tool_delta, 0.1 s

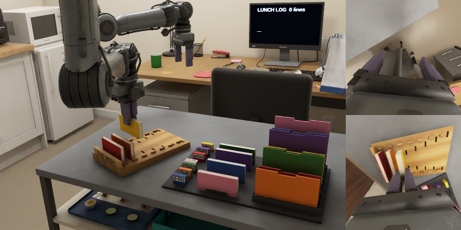R -153 438 1102, 0 100 0, 76 0 65, 13. L 31 362 1563, 0 100 0, -42 0 91, 94. Base. Camera 1410, -1 36 93, 100 4 0

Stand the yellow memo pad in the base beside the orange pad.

R500500519500500500496 L500500500
